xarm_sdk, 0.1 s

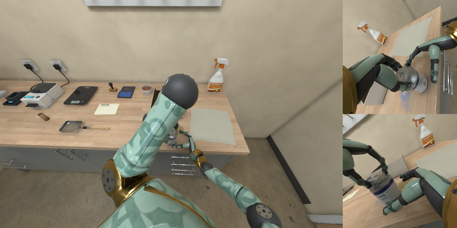R 337 256 50, -36 90 -26, 93 37 0, 81, tips 13 -10 103, 18 89 104, 3 89 105. L 323 289 102, 0 0 -100, -100 -7 0, 37, tips 12 -14 104, 18 -64 105, 3 -65 105. Camera 110 61 602, 44 48 -76, 73 -68 0
right.set_servo_cartesian([337.3, 256.5, 50.2, -179.9, -75.0, 111.9])
right.set_gripper_position(850)
right.move_thumb(12.7, -10.1, 103.4)
right.move_index(17.8, 88.7, 104.4)
right.move_middle(3.4, 88.9, 105.2)
left.set_servo_cartesian([322.7, 288.8, 101.7, 180.0, -0.1, -85.8])
left.set_gripper_position(395)
left.move_thumb(12.0, -14.3, 104.3)
left.move_index(17.7, -64.1, 105.3)
left.move_middle(3.4, -64.7, 104.8)

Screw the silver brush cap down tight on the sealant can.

right.set_servo_cartesian([328.6, 278.9, 42.6, -180.1, -75.0, 111.9])
right.move_thumb(13.7, -10.1, 103.4)
right.move_index(17.8, 87.7, 104.4)
right.move_middle(3.4, 88.6, 105.3)
left.set_servo_cartesian([322.5, 288.6, 101.9, 180.0, -0.1, -85.8])
left.set_gripper_position(237)
left.move_thumb(14.4, -35.3, 99.3)
left.move_index(16.5, -48.4, 101.5)
left.move_middle(4.1, -58.0, 103.6)
